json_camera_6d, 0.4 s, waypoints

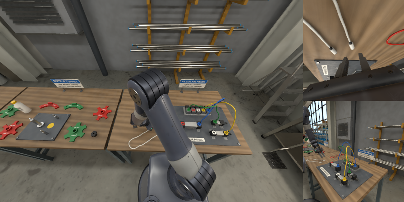R 23 174 772, 49 31 82, -53 -64 56, 32. Base. Head 4 50. Camera 767, 0 -64 -77
{"arm": {"position": [0.023, 0.174, 0.772], "rotation": [-0.695, 0.702, 0.155, -0.525, -0.644, 0.557], "gripper": 0.032}, "base": [0.000, 0.000, 0.000], "head": [0.067, 0.871]}

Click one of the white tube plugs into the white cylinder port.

{"arm": {"position": [0.024, 0.205, 0.811], "rotation": [-0.701, 0.695, 0.161, -0.514, -0.648, 0.562], "gripper": 0.032}, "base": [0.000, 0.000, 0.000], "head": [0.068, 0.871]}
